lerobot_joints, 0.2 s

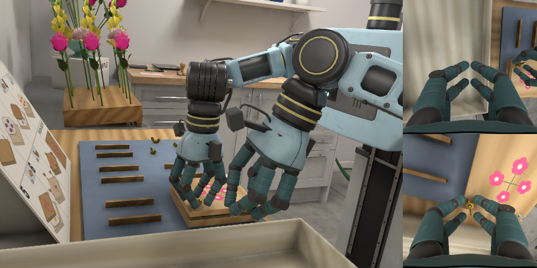R joints 71 6 -75 82 -111 99 56, 455 43 70, 0 0 -100, -96 -27 0, 12, tips 19 -14 131, 19 14 131, -19 15 131, -19 -15 131. L joints 57 66 -50 127 -106 89 -35, 448 224 147, 31 -13 -94, -2 -99 13, 2, tips 19 9 131, 19 -9 131, -19 -9 131, -19 9 131. Torso joints 649. Base. Camera 674 623 376, -34 -90 -28, -94 33 9
{"right_j1.pos": 71.0, "right_j2.pos": 5.9, "right_j3.pos": -75.4, "right_j4.pos": 81.8, "right_j5.pos": -110.7, "right_j6.pos": 98.8, "right_j7.pos": 55.9, "right_grip.pos": 11, "right_thumb_x.pos": 18.9, "right_thumb_y.pos": -14.4, "right_thumb_z.pos": 131.0, "right_index_x.pos": 18.6, "right_index_y.pos": 13.9, "right_index_z.pos": 130.9, "right_middle_x.pos": -18.6, "right_middle_y.pos": 14.6, "right_middle_z.pos": 131.4, "right_ring_x.pos": -18.6, "right_ring_y.pos": -14.5, "right_ring_z.pos": 130.9, "left_j1.pos": 56.5, "left_j2.pos": 66.2, "left_j3.pos": -49.8, "left_j4.pos": 127.3, "left_j5.pos": -105.7, "left_j6.pos": 88.6, "left_j7.pos": -35.3, "left_grip.pos": 2, "left_thumb_x.pos": 18.6, "left_thumb_y.pos": 9.0, "left_thumb_z.pos": 131.4, "left_index_x.pos": 18.6, "left_index_y.pos": -9.0, "left_index_z.pos": 131.3, "left_middle_x.pos": -18.6, "left_middle_y.pos": -9.2, "left_middle_z.pos": 130.8, "left_ring_x.pos": -18.6, "left_ring_y.pos": 9.3, "left_ring_z.pos": 131.2, "t1.pos": 648.6, "forward.pos": 0.0, "left.pos": 0.0, "turn_left.pos": 0.0}

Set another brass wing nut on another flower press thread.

{"right_j1.pos": 73.4, "right_j2.pos": 8.0, "right_j3.pos": -73.5, "right_j4.pos": 85.2, "right_j5.pos": -108.4, "right_j6.pos": 101.8, "right_j7.pos": 57.0, "right_grip.pos": 11, "right_thumb_x.pos": 18.9, "right_thumb_y.pos": -14.3, "right_thumb_z.pos": 130.9, "right_index_x.pos": 18.6, "right_index_y.pos": 14.8, "right_index_z.pos": 130.9, "right_middle_x.pos": -18.6, "right_middle_y.pos": 14.7, "right_middle_z.pos": 131.3, "right_ring_x.pos": -18.6, "right_ring_y.pos": -14.6, "right_ring_z.pos": 130.8, "left_j1.pos": 56.6, "left_j2.pos": 66.1, "left_j3.pos": -49.8, "left_j4.pos": 127.3, "left_j5.pos": -105.6, "left_j6.pos": 88.6, "left_j7.pos": -35.3, "left_grip.pos": 1, "left_thumb_x.pos": 18.6, "left_thumb_y.pos": 8.9, "left_thumb_z.pos": 131.4, "left_index_x.pos": 18.6, "left_index_y.pos": -8.6, "left_index_z.pos": 131.3, "left_middle_x.pos": -18.6, "left_middle_y.pos": -9.4, "left_middle_z.pos": 130.9, "left_ring_x.pos": -18.6, "left_ring_y.pos": 9.0, "left_ring_z.pos": 131.2, "t1.pos": 648.5, "forward.pos": -0.2, "left.pos": -0.2, "turn_left.pos": 0.0}
